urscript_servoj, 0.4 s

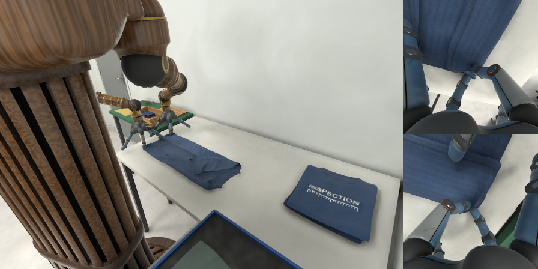R joints -10 71 -103 35 89 -71 9, 765 113 20, -5 -5 -100, 78 62 -7, 6, tips 0 -13 179, 146 0 157, 0 13 179, -146 0 157. L joints 52 73 -118 106 68 -68 101, 562 216 20, -5 -4 -100, -78 -62 7, 7, tips 0 14 179, 144 0 160, 0 -12 180, -142 0 161. Torso joints 441. Base. Camera -422 -579 694, 83 31 -47, 31 -95 -8
servoj([-0.1710, 1.2399, -1.7891, 0.6191, 1.5528, -1.2413, 0.1564]) # right
rq_move(247) # right
set_thumb([0.000, -0.013, 0.179]) # right
set_index([0.146, 0.000, 0.157]) # right
set_middle([0.000, 0.013, 0.179]) # right
set_ring([-0.146, 0.000, 0.157]) # right
servoj([0.9049, 1.2720, -2.0657, 1.8535, 1.1853, -1.1932, 1.7573]) # left
rq_move(246) # left
set_thumb([0.000, 0.014, 0.179]) # left
set_index([0.144, 0.000, 0.160]) # left
set_middle([0.000, -0.012, 0.180]) # left
set_ring([-0.142, 0.000, 0.161]) # left
set_torso([0.441])
set_base([0.000, 0.000, 0.0000])

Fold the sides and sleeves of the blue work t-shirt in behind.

servoj([-0.1705, 1.2379, -1.7891, 0.6182, 1.5519, -1.2380, 0.1556]) # right
rq_move(255) # right
set_thumb([0.000, -0.011, 0.178]) # right
set_index([0.146, 0.000, 0.158]) # right
set_middle([0.000, 0.004, 0.181]) # right
set_ring([-0.146, 0.000, 0.158]) # right
servoj([0.9038, 1.2692, -2.0684, 1.8495, 1.1846, -1.1915, 1.7566]) # left
rq_move(255) # left
set_thumb([0.000, 0.000, 0.172]) # left
set_index([0.143, 0.000, 0.161]) # left
set_middle([0.000, 0.012, 0.167]) # left
set_ring([-0.143, 0.000, 0.160]) # left
set_base([0.000, 0.000, 0.0004])
